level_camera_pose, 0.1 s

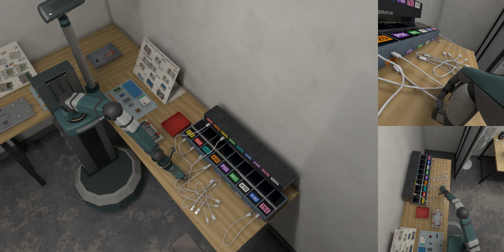R -82 1690 814, 30 93 22, 59 0 -81, 0, tips 18 37 107, 19 51 108, 7 45 63. Base. Camera 1703, -2 82 57, 100 3 0
R480922454530593522559500419000t500500500i500500500m500500500 B500500500

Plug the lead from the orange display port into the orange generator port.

R478922453530593522558500419000t500505498i501496497
